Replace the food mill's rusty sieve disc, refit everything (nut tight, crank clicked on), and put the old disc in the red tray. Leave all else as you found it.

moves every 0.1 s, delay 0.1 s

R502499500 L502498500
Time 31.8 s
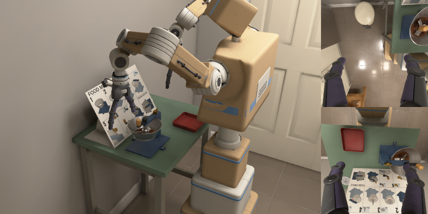C529 R516670614500600500449500414126t500426646i500574647e553588654 L462670527500600500551500586126t500575646i500426647e498586488

hold
L501499499501497501500
L499499498503493501500
L497499496505490502500e504506490
L495499495507486502500e506508486
L494501494509481502500e507513481
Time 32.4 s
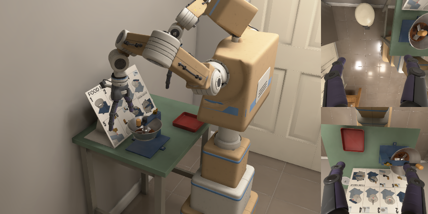C529 R516670614500600500449500414126t500426646i500574647e553588654 L460670526498600504542497591126t500575646i500426647e499588484

L493502494511477502500e508517478
L493504497513475501500e507522477
R502499501 L492507500515473499500e506528476
L491509504517473497500e505532478
L490510511519472495500e503535480
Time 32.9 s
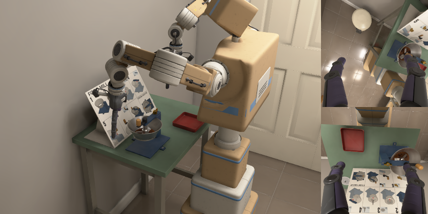C529 R516670614500600500449500414126t500426646i500574647e553588655 L455673524491596528495472596126t500575646i500426647e504602469

L490512519521471493500
L491512527521473490500
L492511536521476488500e488545496
L496511545521480485500e483547501
L503511551519487482500
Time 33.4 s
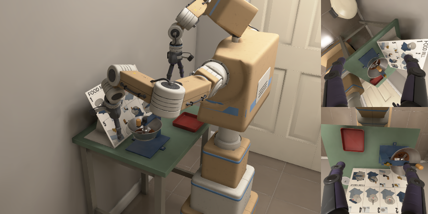C529 R516670614500600500449500414126t500426646i500574647e553588655 L449679537486583554449447568126t500575646i500426647e502621464

L512511551514495481500e475537517
L519511550510502482500e472526522
L524508552507507482500e470518529
L527505550503509484500e469510533
L527502545499510486500e470501536
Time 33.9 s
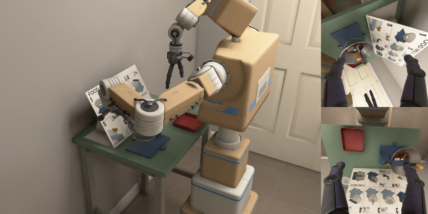C529 R516670614500600500449500414126t500426646i500574647e553588655 L458686568513568572426458552126t500575646i500426647e485639478

L525501540495510489500e471493539
L522500533491509492500e475484540
L518498525489508495500e479479539
L514497517488507497500e483475536
L508497510486505500500e488470535
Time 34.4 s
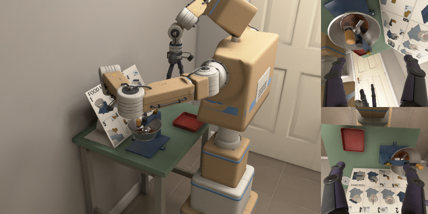C529 R516670614500600500449500414126t500426646i500574647e553588654 L469687586536573558431479569126t500575646i500426647e472630499

L502496504485503502500e492467532
L498495500485501503500e496466529
L494494497486499505500e500468525
L491492495488498506500e502472521
L491491494489498506500e504473518
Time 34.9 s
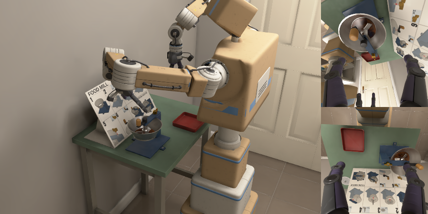C529 R516670614500600500449500414126t500426646i500574647e553588654 L468685586533587536433495574126t500575646i500426647e471613513

L492491493491498505500e505476516
L492492494493497504500e504483512
L494494496495498504500e503489510
L498496497497499503500
L500497499
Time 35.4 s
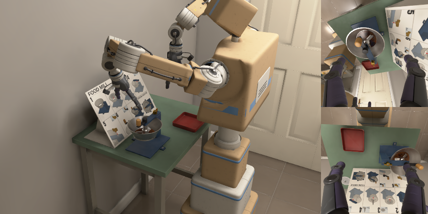C529 R516670614500600500449500414126t500426646i500574647e553588654 L463682583525593525430500572126t500575646i500426647e473605517

L501498500499500500500
hold
hold
hold
hold
L503498500
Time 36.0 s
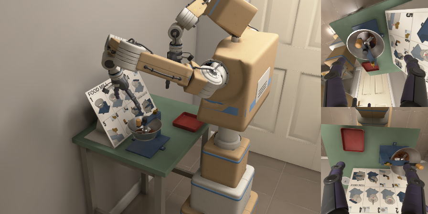C529 R516670614500600500449500414126t500426646i500574647e553588654 L462682582525594524430500571126t500575646i500426647e473604518

L504497500
hold
hold
hold
B496500503
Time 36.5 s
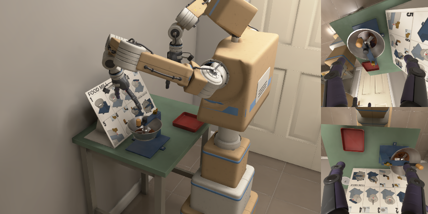C529 R516670614500600500449500414126t500426646i500574647e553588654 L463682582525594524430500571126t500575646i500426647e473604517

B485500512
B471501523
L506497498 B464501529
B467501526
B478501516
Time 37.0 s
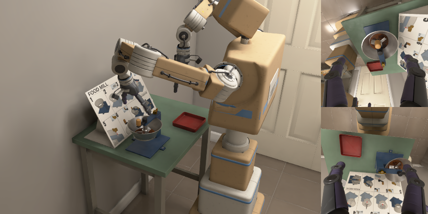C529 R528669601500600501456501410126t500426646i500574647e560588644 L477681565522594526425499566126t500575646i500426647e491604501

B492504511
B501515521
B504529536
L500499493 B504539547
B503540549
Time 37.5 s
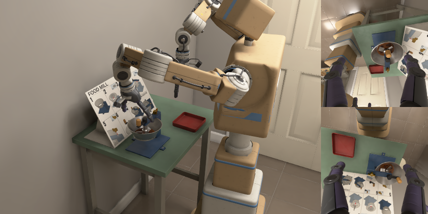C529 R521670589501600499464500407126t500426646i500574647e553588635 L473682549521594527419501559126t500575646i500426647e494604489

B503532540
B502518523
hold
hold
hold
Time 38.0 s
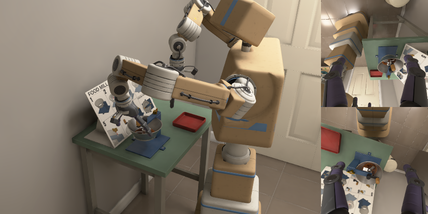C529 R515670571500600500474500404126t500426646i500574647e540588620 L472681527517594529414500551126t500575646i500426647e498604466

hold
hold
hold
hold
hold
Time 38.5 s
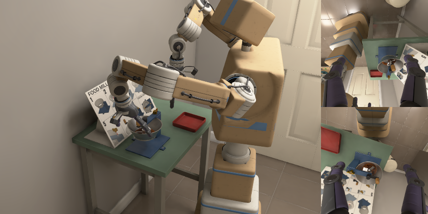C529 R515670570500600500474500404126t500426646i500574647e540588619 L472682526518594530414500551126t500575646i500426647e498604466

hold
R501499501t500501500i500499500 L502499501t500499500i500501500
R498502507t500512500i500488500 L502499507t500488500i500512500
R495506517 L502499517
R489512531t500510499i500489499 L503500531t500489500i500511500
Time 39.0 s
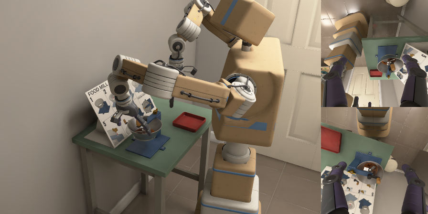C529 R514671572500600500474500404117t500433647i500567647e540588620 L472682528518594530414500551118t500567647i500433647e498604467

R484517542t500504501i500498501 L503500543t500493500i500511500
R480520548t500511502i500480502 L503501549t500494500i500511500
R479521549t500499500i500497500 L504501551t500495500i500511500
R479521549t500499499 L505501552t500495500i500511500
R480521549t500498499i500501499 L504501551t500493500i500511500
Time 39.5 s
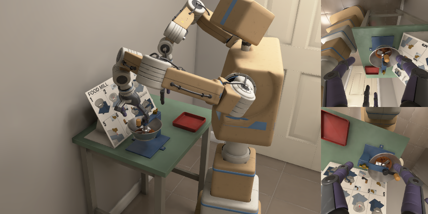C529 R502683599501600500474500404097t500440647i500554648e536595639 L473683555518594529414501551088t500555646i500451647e493606489

R481521549t500514501i500480500e499512524 L504501549t500492500i500511500
R481522548t500501499i500503499 L504501546t500492500i500511500
R484523539 L503500533t500492500i500505500
R489523528t500493499 L502500520t500492500i500505500
R495518514 L502500508t500492500i500504500
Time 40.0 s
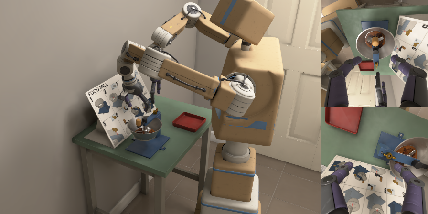C529 R493696622501600500474500404097t500442646i500556647e535603650 L474684576518594529414501551063t500543647i500463647e494608509

R499513504 L502499501i500501500
R500506500 Lt500492498i500514497
R501501499 Lt500496500i500502500
Lt500491499i500512498
Lt500499501i500495501
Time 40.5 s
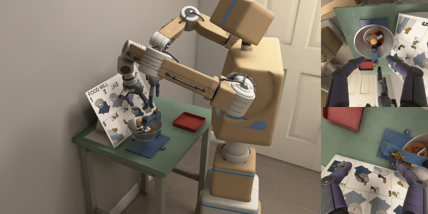C529 R492700623501600500474500404100t500441646i500558646e534606650 L474684577518594529414500551046t500534646i500471646e494608510

Lt500501500
hold
R502498499 L501499498
R502497498 L501499497
hold
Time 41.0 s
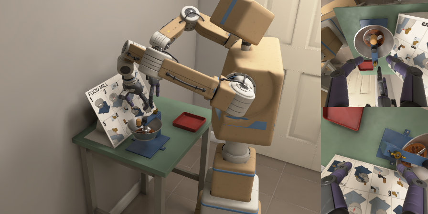C529 R492699623500600500474500404100t500441646i500558646e534606650 L474684576518594529414500551050t500534646i500468647e494608509

hold
R502499500
hold
R501502499
R501508498500501501500
R501513498
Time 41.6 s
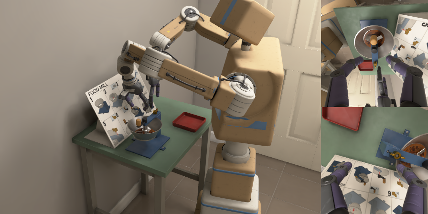C529 R492701622500600500473500404100t500441646i500558646e534607650 L474684576518594530414500551050t500534646i500467647e494608509

R501515499
R501513498
R503506494
R505500492
R506498491
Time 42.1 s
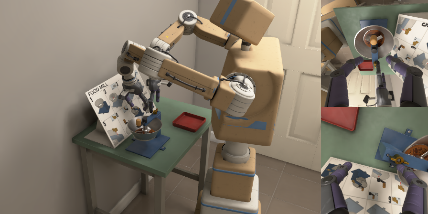C529 R492707620500600500473500404100t500441646i500558646e532610650 L474684576518594529414500551050t500534646i500467647e494608509

R508498492
R512498493
R515498496
R518499501e504496507
R519499507
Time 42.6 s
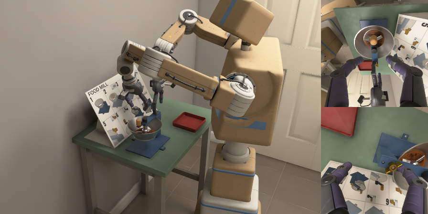C529 R498706618499600500472500404102t500441646i500560646e533609651 L474684576518594530414500551050t500534646i500467647e494608509

R516499514
R508498518 L502499500
R499498520i500495502
R491499517i500493502
R485499510i500492502
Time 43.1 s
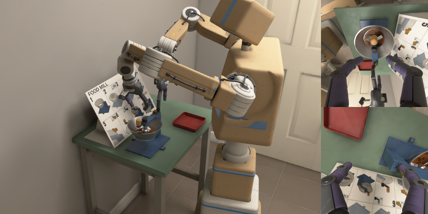C529 R500706626500600500473500404103t500441646i500561646e536608658 L474684576517594530414500551050t500534646i500467647e494608509

R482498502i500493501
R482498493
R487499486
R495499481i500502500
R503498480i500504499
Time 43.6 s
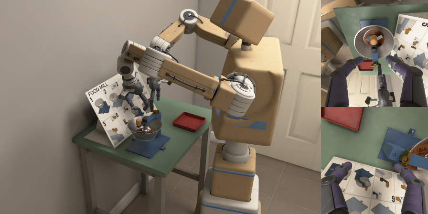C529 R492706624500600500473500404094t500441646i500552648e533610652 L474684576518594529414500551050t500534646i500467647e494608509

R511498483i500506499
R516499488i500507499
R522499494i500508499e503496504
R523499503i500504499
R519499512i500501499
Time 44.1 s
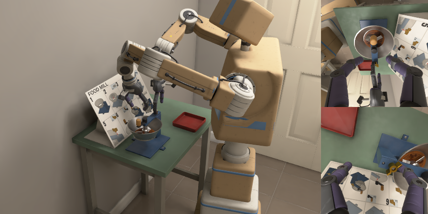C529 R500706618499600500472500404104t500441646i500562646e534608652 L474684576517594530414500551050t500534646i500467647e494608509

R510498517i500498500
R501499520i500495501
R494499518i500493501
R487498513i500491502
R482498506i500491502
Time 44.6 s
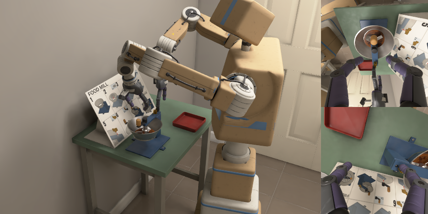C529 R500706626500600500473500404105t500441646i500563645e536608658 L474684576517594530414500551050t500534646i500467647e494608509

R482498497i500493501
R486498489
R491499483
R499499480i500503500
R508499481i500505500
